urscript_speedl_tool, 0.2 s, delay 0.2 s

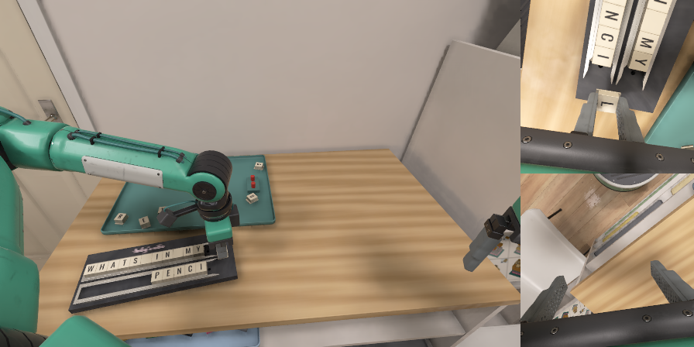R 361 325 187, 0 100 0, -91 0 42, 110. L -90 485 354, 0 100 1, -26 -1 96, 25. Base. Head 25 38. Camera 555, 0 61 79, 100 0 0

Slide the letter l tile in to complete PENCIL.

speedl(in_tool([0.000, 0.000, 0.000, 0.00, 0.00, 0.00]), a=5) # right
rq_move(0) # right
speedl(in_tool([0.001, -0.002, 0.001, 0.00, 0.00, 0.00]), a=5) # left
rq_move(255) # left
set_base([0.000, 0.000, 0.00])
set_head([0.00, 0.00])
